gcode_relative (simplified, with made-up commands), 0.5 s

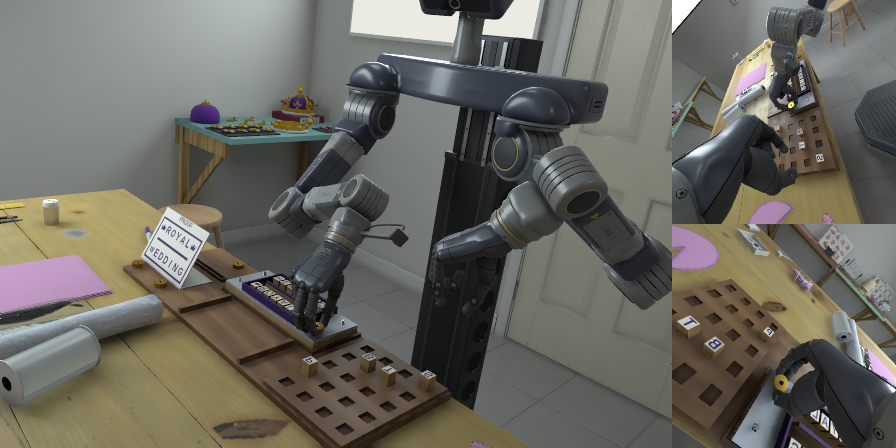R 464 100 52, 0 1 -100, 99 14 0, 19, tips 14 30 124, 24 65 125, 6 65 125, -10 42 56, -22 42 51. L 416 331 184, 0 0 -100, -31 95 0, 13, tips 15 -27 124, 15 -67 126, 7 -44 74, -10 -40 66, -21 -39 59. Base. Camera 1062 742 530, -66 -69 -32, -74 66 10

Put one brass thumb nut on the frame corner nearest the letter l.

T1 G91 G1 X0.0 Y0.0 Z0.0 A0.0 B0.0 C0.0 S27.1
T1 M100 (thumb) -0.1 -13.2 2.4
T1 M100 (index) 1.0 9.1 1.6
T1 M100 (middle) 0.2 9.1 1.4
T2 G91 G1 X0.0 Y0.0 Z0.0 A0.0 B0.0 C0.0 S13.4
